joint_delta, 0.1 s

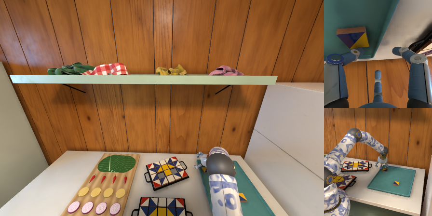R joints 6 56 -20 76 72 40 -138, 738 -112 49, 56 25 -79, 21 88 42, 75, tips 0 -45 146, 40 23 147, -40 23 146. Torso joints 503. Base. Camera 33 154 768, 94 3 -35, 4 -100 0

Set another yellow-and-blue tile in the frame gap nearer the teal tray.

R499494494518512504484503t500496500i500500500m500500500 B500500500
